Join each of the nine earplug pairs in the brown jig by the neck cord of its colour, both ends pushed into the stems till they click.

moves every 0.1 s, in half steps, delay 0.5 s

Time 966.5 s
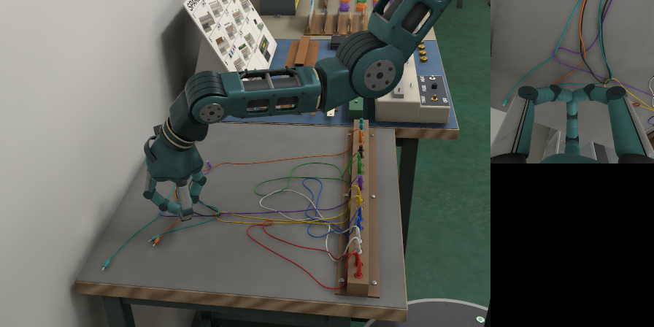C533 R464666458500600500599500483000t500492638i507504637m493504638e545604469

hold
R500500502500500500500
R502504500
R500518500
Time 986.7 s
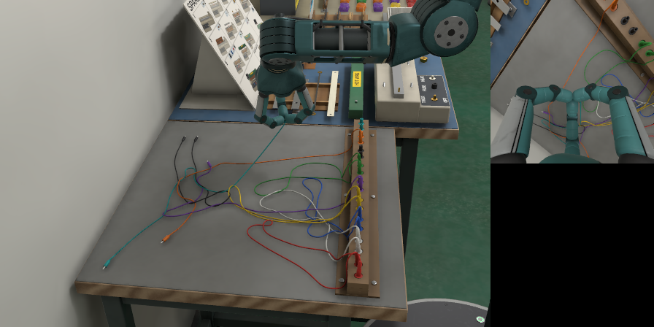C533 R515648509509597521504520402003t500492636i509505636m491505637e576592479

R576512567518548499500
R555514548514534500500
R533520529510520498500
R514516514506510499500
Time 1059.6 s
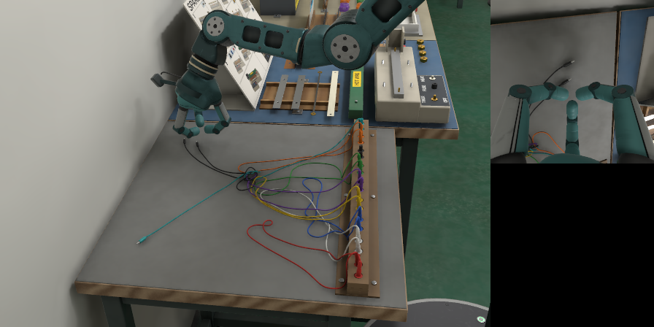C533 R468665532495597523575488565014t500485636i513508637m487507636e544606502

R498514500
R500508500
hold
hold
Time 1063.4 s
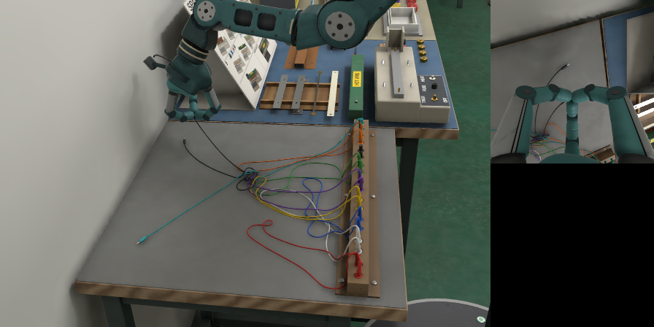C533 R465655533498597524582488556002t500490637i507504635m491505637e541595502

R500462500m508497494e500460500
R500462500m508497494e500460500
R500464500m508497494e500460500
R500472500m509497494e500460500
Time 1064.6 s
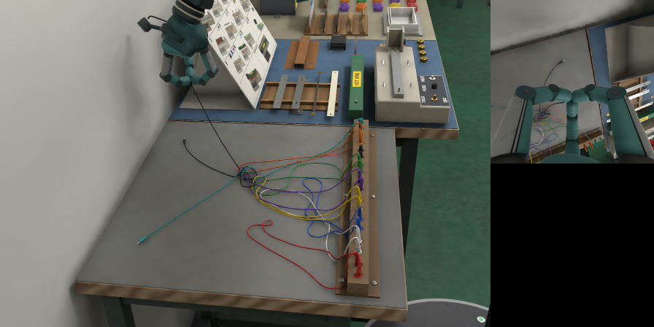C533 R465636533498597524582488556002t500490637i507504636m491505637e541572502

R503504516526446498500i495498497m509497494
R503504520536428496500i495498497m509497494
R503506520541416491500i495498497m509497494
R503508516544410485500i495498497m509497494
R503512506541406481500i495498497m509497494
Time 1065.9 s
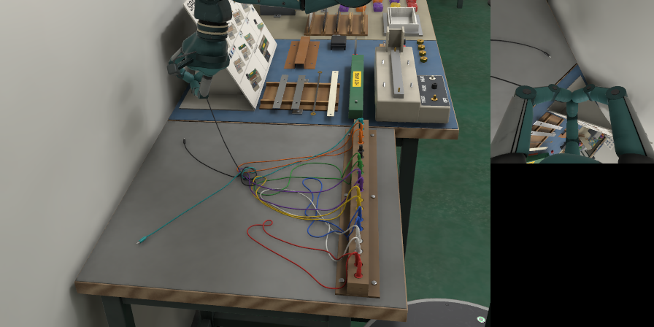C533 R466639537461579547473441576002t500490637i507504636m491505637e545576499

R573520441492402463500i494498496m509498493
R588516445487404460500i494498496m509498493
R599510449483408458500i494498496m509498493
R600506453477418459500i495498497m509498494
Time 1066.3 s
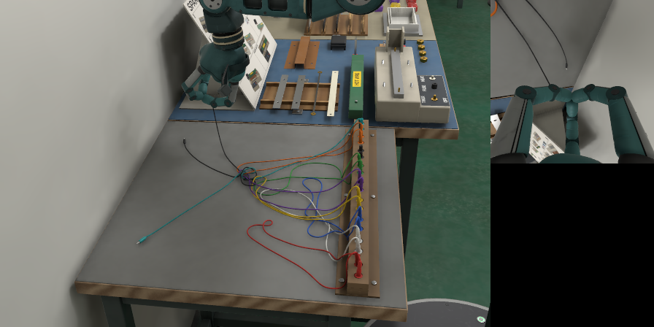C533 R471644527451584522420446526002t500490637i507504636m491505637e547579496

R593502460474428464500i495498497m509498494
R572504472477446471500i494498497m509498494
R546508482483466483500i494498496m509498493
R523508490490482491500i494498496m509498493
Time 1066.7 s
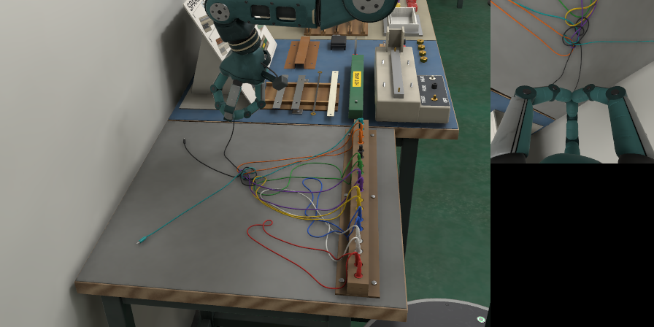C533 R488650513473595487412470463002t500491637i507504636m491505637e550581493

Ri495498497m509498494
Ri495498497m509498494
Ri495498497m509498494
Ri494498497m509498494
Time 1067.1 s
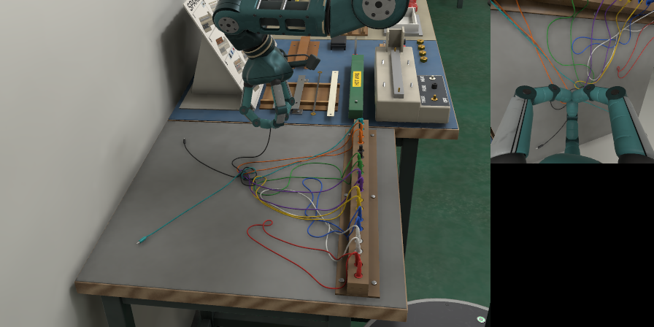C533 R509651504511593466436481425002t500491637i507504636m491505637e554583491

Ri494498497m509498494
Ri494498496m509498493 B498500500
Ri495498497m509498494 B489500500
R502498500i495498497m509498494 B474500500
Ri495498497m509498494 B459500500
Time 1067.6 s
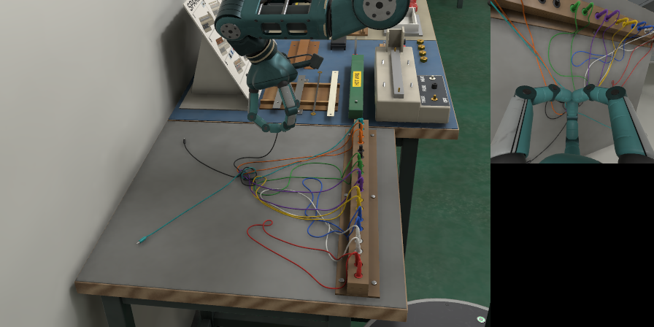C533 R512652503518591464442480421002t500491637i507504636m491505637e554583491

Ri495498497m509498494 B449500500
Ri495498497m509498494 B446500500
Ri495498497m509498494 B449500500
Ri495498497m509498494 B458500500
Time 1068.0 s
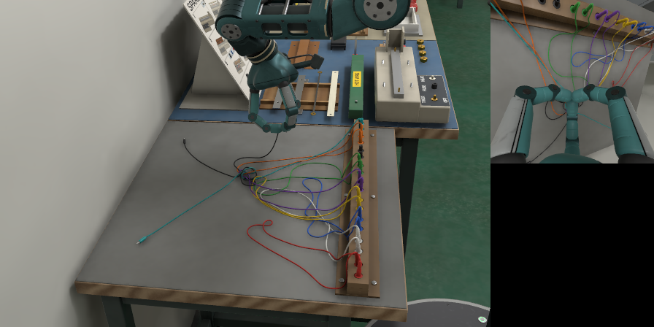C533 R513652503518591463442480421002t500491637i507504636m491505637e556583491

Ri495498497m509498494 B472500500
Ri495498497m509498494
Ri495498497m509498494
Ri495498497m509498494
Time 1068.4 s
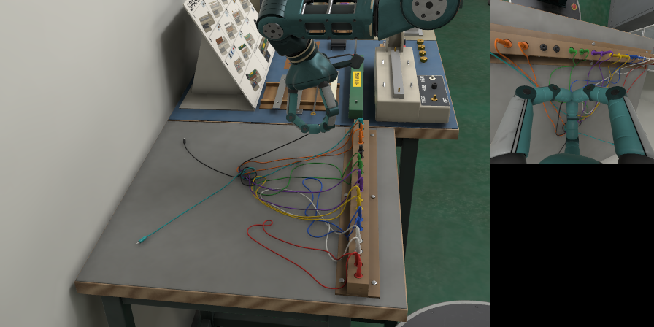C533 R535651499517591464442480421002t500491637i507504636m491505637e576583487

Ri495498497m509498494
Ri495498497m509498494
Ri495498497m509498494
Ri495498497m509498494
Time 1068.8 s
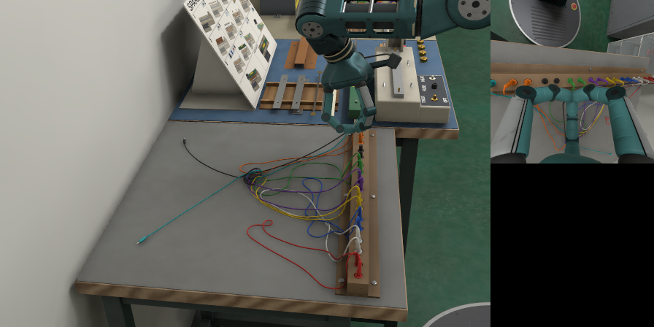C533 R548651497517592464442479421002t500491637i507504636m491505637e589583485

Ri495498497m509498494
Ri495498497m509498494
Ri495498497m509498494
R500502500i495498497m509498494
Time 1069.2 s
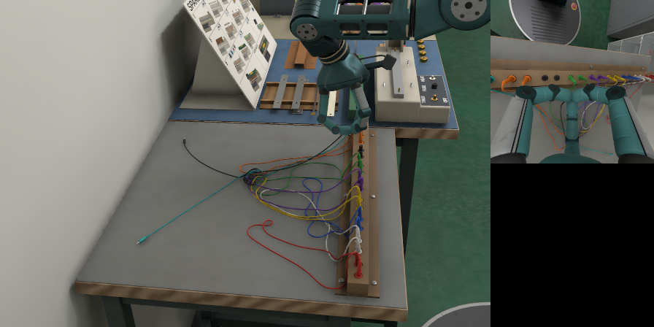C533 R546652497518591463442480421002t500491637i507504636m491505637e588583485

R502512500i495498497m509498494
R502524500i495498497m509498494
R500528500i495499497m509499494
R498524500i495499497m509499494
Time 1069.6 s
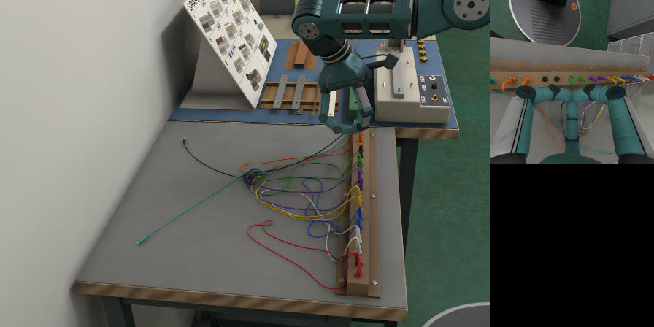C533 R546651497517591464442480421002t500491637i507504636m491505637e588583485

R500514500i494498497m509499494
Ri494498497m509498494
Ri494499497m509498494
R500500500i495499497m509498494
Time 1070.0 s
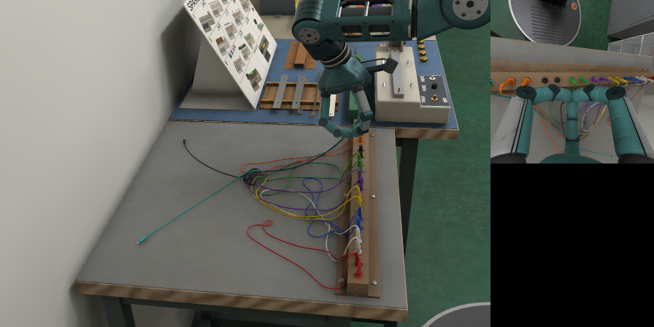C533 R547654497518591463442480421002t500491637i507504636m491505637e588583486

Ri495499497m509498494
Ri494499497m509498494
Ri494498497m509498494
Ri494499497m509498494
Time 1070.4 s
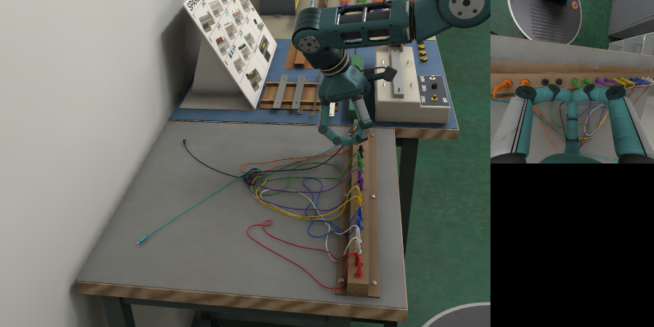C533 R546658497518591463442480421002t500491637i507504636m491505637e587583486

R508506501i495499497m509498494
R520520499i495499497m509498494
R526528500i494499497m509498494
R522528498i494499496m509498494
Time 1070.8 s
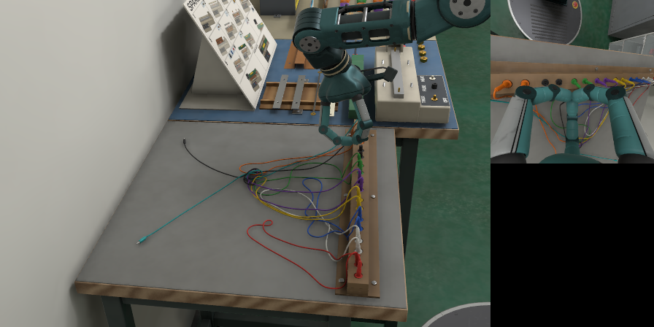C533 R547658497517591463442480421002t500491637i507504636m491505637e587582486

R514522500500498500500i494499497m509498494
R506516499i495499497m509498494
R502512500i495499497m509498494
R500512500i494499496m509499494
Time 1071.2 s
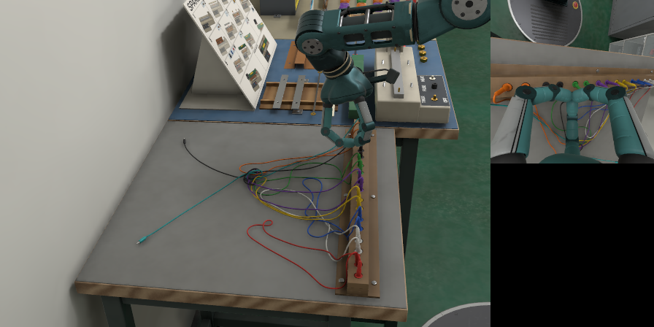C533 R548660497517591464442480421002t500491637i507504636m491505637e588583486

R500516500i494498496m509499495
R500518500t500505497i494499496m509499495
R500518502
R499514506
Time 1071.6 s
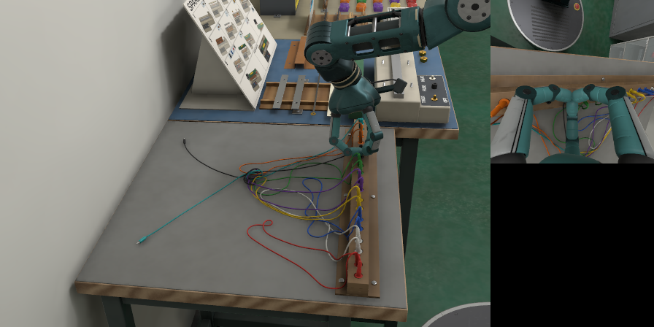C533 R552664497518591464442480421002t500491636i507504636m491505636e590584485

R497508509
R496504511
R494504513
R492502515
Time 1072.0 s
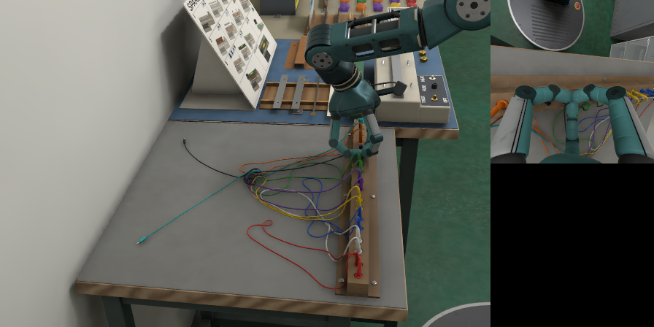C533 R552666497517592464442480421001t500491635i507504636m491505635e589584486

R494502515
hold
R494502513
hold
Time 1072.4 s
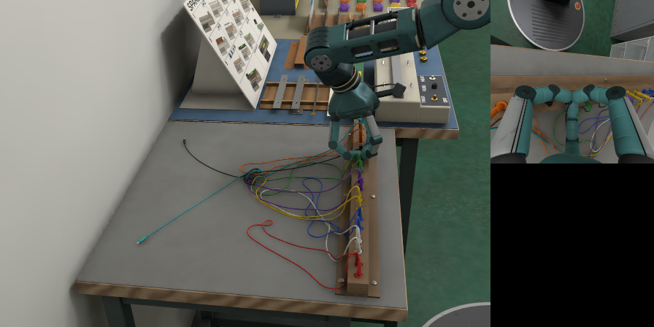C533 R552666497518591464442480421001t500491635i506504636m491505635e588583486

hold
Rt500508494i489493490m512493491
Rt500513490i483490484m518490485
Rt500515488i481489481m519489482
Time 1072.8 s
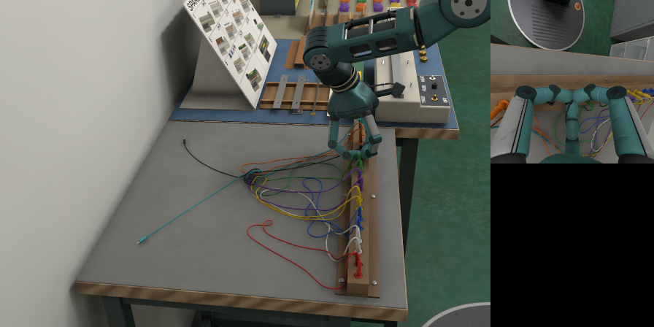C533 R551667498518591463442480421002t500491636i507504636m491505636e587583487

R494500511m519489483
R497498507
R500494500
R500486498
R501476496
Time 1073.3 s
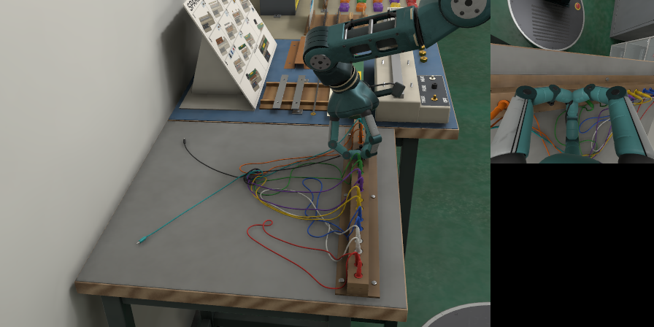C533 R551667498518591463442480421001t500492635i507504636m492505635e587583487

R506464497501496504500t500513490i484490484m518490485
R512454498506490511500t500510493i487493489m514492489
R522460498514478522500t500511492i486492487m515491488
R532468499519466531500t500513491i484491485m517490486
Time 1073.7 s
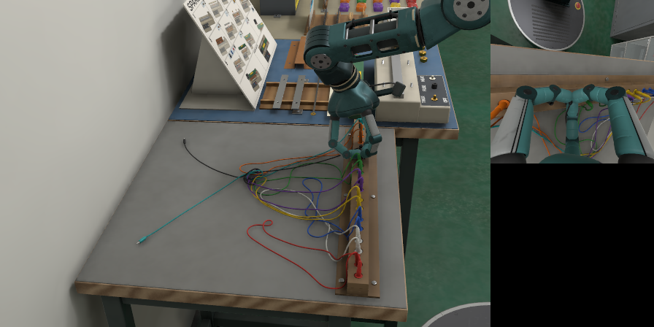C533 R551666498518591464442480421000t500492635i506504636m492505635e589583486

R532478499524460535500t500515488i482490481m520489482
R518488501530456534500
R499500504532454533500
R479514506533456529500
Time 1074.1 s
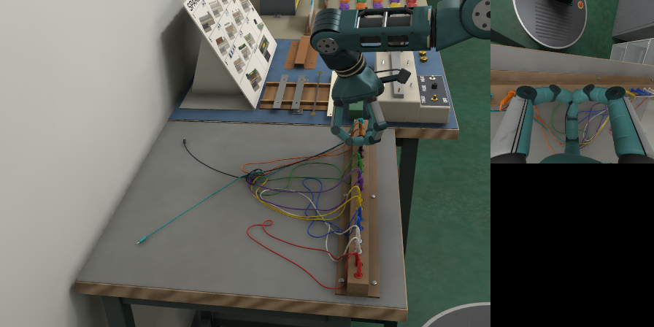C533 R553658498514594468448479417000t500492636i506504636m491505635e596587483

R468524505531462525500
R468524505528468520500
R478516504521476515500
R492508499
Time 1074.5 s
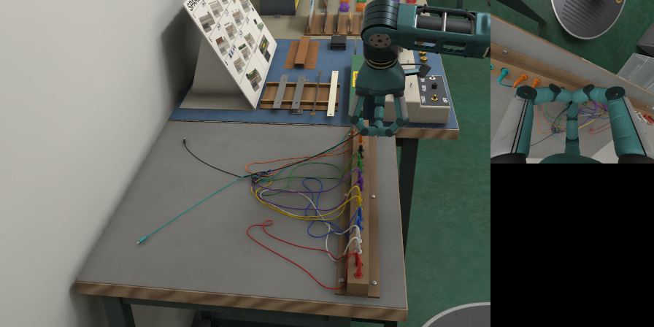C533 R557654498496599489481489403000t500492636i506504636m491505635e618593475

Rt500512491i485491486m517490487
R498500500500500502500t500511492i487493488m515492488
hold
hold
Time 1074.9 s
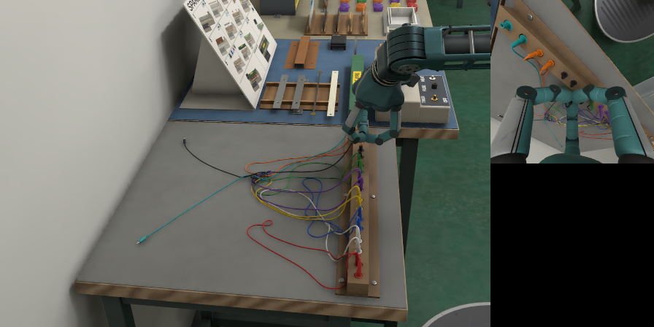C533 R551658500480598508508509401000t500492636i506503636m491505635e628593474

hold
R501506504496502487500
R499512506490502475500
R497518507490500479500i486492487m516491488
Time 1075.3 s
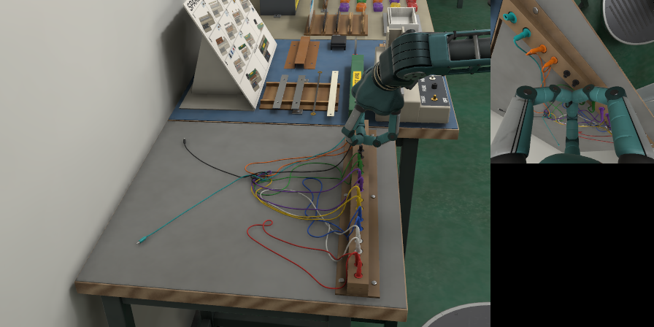C533 R550658500477597509511512401000t500492636i506503636m491505636e630593474

R499522504496500488500i487493488m515491488
R500518500499500494500
R502510500
R504506497
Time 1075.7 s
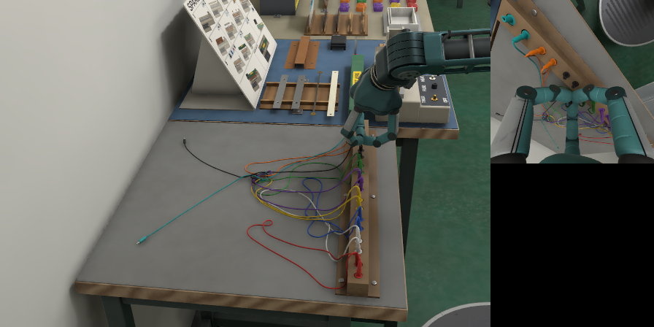C533 R550659500484598507511509401000t500492636i506503636m491505636e628593474

R504506497
R504506497t500512491i485492486m517490486
R504508497t500514489i484491484m518489484
R502510498t500515488i482490482m520488482
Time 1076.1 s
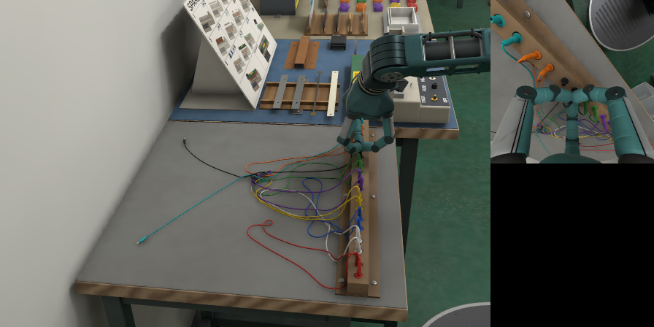C533 R550663501492600504511505401000t500492636i506503636m491505636e621593474

R502510498
R502512500
R502512500
R502514498
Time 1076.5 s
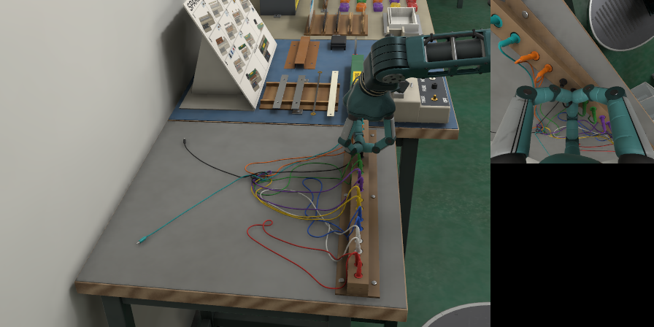C533 R550664501492600504511505401000t500492636i506503636m491505635e621593474

R504516499
R504518499
R506522497
hold
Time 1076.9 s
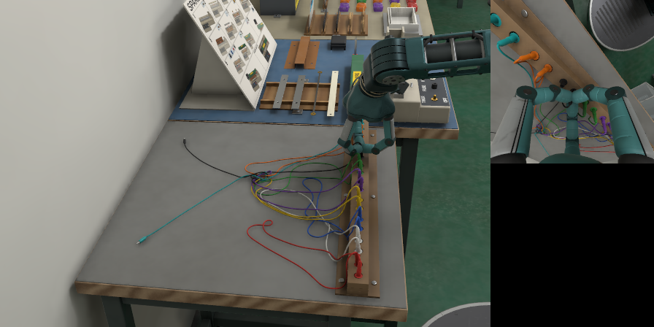C533 R550664501491600504511505401000t500492635i506503635m491505635e621593474

hold
R506514501496500490500
R506512501493500483500
R506512499493500483500
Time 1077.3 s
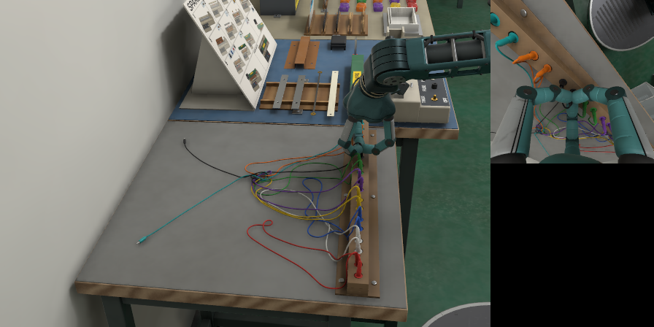C533 R550665500491600504511505401000t500492635i506503635m491505635e621593474

R506512497494500487500
R506512497497502496500
R506514497504502510500
R506514497507500519500
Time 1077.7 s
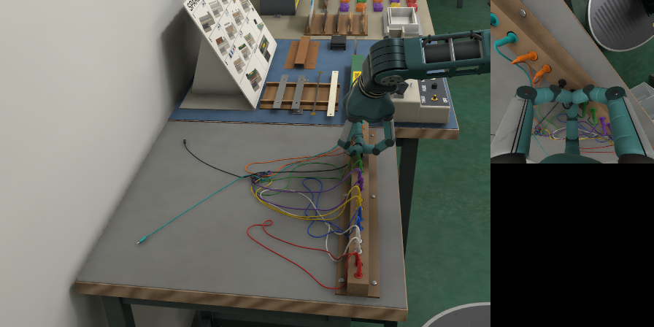C533 R550665500494600503512503401000t500492635i506503635m491505635e620593474

R506514499509498519500
R506516499506500511500
R506516501500500500500
R506516501496500490500
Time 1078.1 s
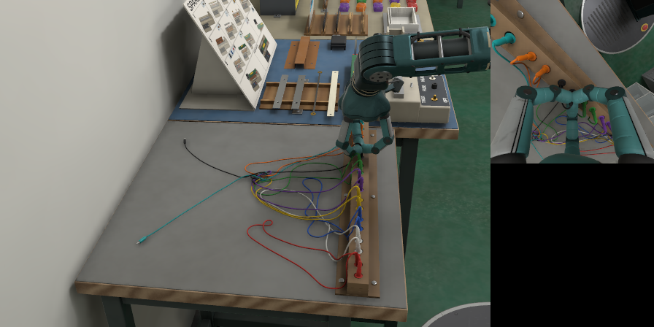C533 R550665500499600501511501401000t500492635i506503635m491505635e616593475

R506516499494500487500
hold
hold
R506512499
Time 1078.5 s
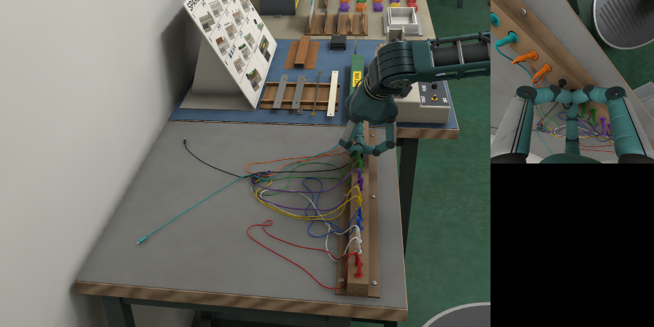C533 R550665500487599506511507401000t500492635i506503635m491505635e623593474

R504508499
R502502500
R500498500
hold
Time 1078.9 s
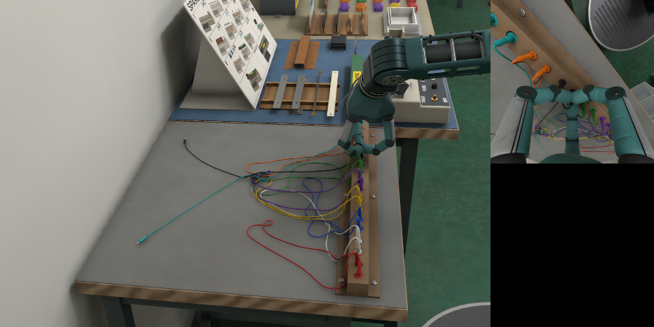C533 R550665500492600503512504401000t500492634i506503635m491505634e621593474

R501500496t500513491i484491485m518489485
Rt500510493i488493489m515491489
R502500500
hold
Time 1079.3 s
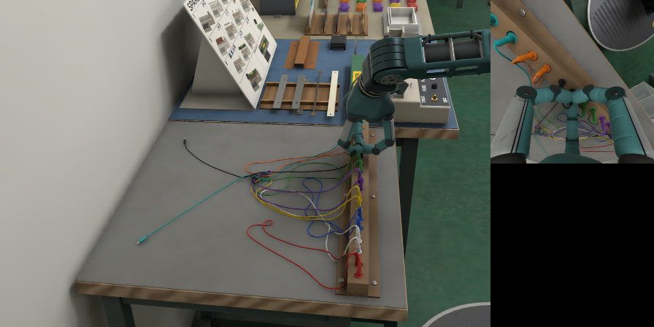C533 R550665500493600503511504401000t500492635i506503635m491505635e621593474

hold
hold
R500500500503500504500
R500500500506500509500
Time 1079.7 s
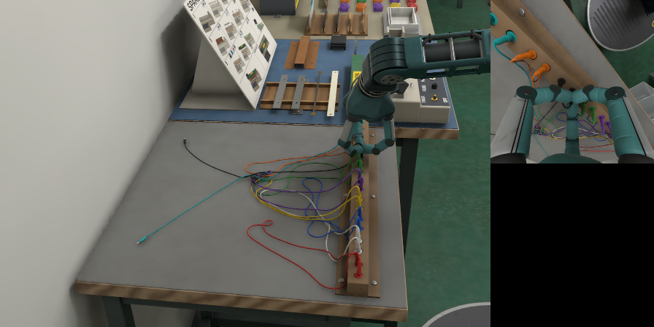C533 R550664500493600503512504401000t500492635i506503635m491505635e621593474

R500502500503500508500
R500504500
R502506500
R502508500t500511492i487492488m516491488
